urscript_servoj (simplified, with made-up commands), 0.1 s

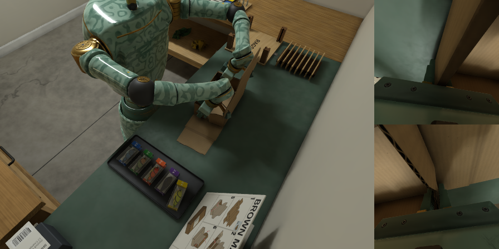R joints 110 8 -111 72 154 -105 83, 494 -42 26, -36 -5 -93, 12 -99 0, 12. L joints 97 41 -91 98 141 -115 103, 462 186 20, -32 -5 -95, 13 -99 1, 9. Torso joints 236. Base. Camera 817 -554 817, -35 45 -82, 79 62 0
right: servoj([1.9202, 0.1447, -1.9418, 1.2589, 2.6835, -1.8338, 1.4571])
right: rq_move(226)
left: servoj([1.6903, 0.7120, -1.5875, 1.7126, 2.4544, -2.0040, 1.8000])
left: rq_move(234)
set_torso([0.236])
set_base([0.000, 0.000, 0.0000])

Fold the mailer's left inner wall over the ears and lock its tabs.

right: servoj([2.0447, 0.1905, -1.9063, 1.3739, 2.6509, -1.8075, 1.5176])
right: rq_move(215)
left: servoj([1.6682, 0.6901, -1.6013, 1.6443, 2.5073, -2.0245, 1.7638])
left: rq_move(255)
set_base([0.000, 0.000, 0.0005])
